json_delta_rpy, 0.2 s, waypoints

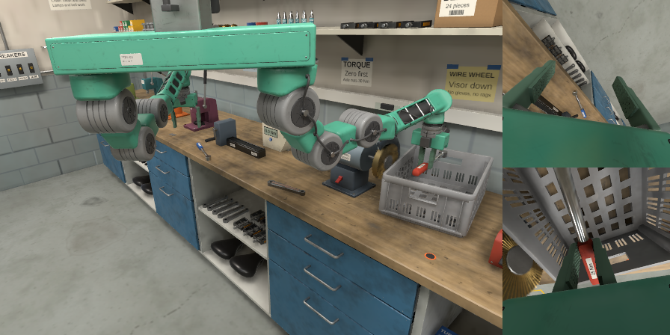R 404 -729 184, -1 0 -100, -64 -77 0, 23. L 625 244 295, 0 0 -100, 0 100 0, 104. Base. Camera -822 -264 731, 90 14 -41, 13 -99 -5

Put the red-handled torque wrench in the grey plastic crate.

{"right": {"position": {"x": 4.0, "y": -4.0, "z": -51.0}, "rotation": {"roll": -0.5, "pitch": -0.5, "yaw": 1.6}, "grip": 0.00}, "left": {"position": {"x": -0.6, "y": 0.5, "z": -0.2}, "rotation": {"roll": 0.0, "pitch": 0.1, "yaw": 0.0}}}
